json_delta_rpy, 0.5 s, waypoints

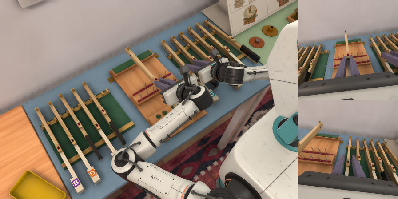R 535 -162 948, 80 -8 -60, -10 -99 0, 30. L 529 22 986, 80 -5 -60, -7 -100 0, 13. Base. Camera 72 448 1870, 41 -33 -85, -63 -78 0

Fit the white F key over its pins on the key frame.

{"right": {"position": {"x": 0.0, "y": -0.1, "z": -4.8}, "rotation": {"roll": 0.0, "pitch": 0.0, "yaw": -0.5}}, "left": {"position": {"x": -1.0, "y": -3.8, "z": -4.3}, "rotation": {"roll": -0.1, "pitch": -0.2, "yaw": 0.4}, "grip": 0.00}, "base": {"forward": -0.2, "left": -0.1, "turn_left": 0.0}}
